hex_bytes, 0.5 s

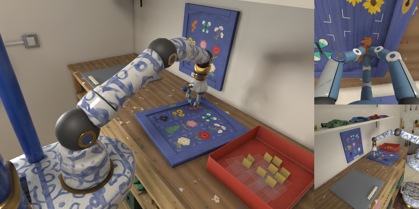R 214 550 899, -3 100 8, -6 -8 99, 8, tips 0 -11 147, 10 6 147, -11 6 147. Base. Camera 593, 2 53 85, 100 -3 0

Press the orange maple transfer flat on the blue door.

9A188D81A5418BA4D7F25800800800800800800800800800800800800
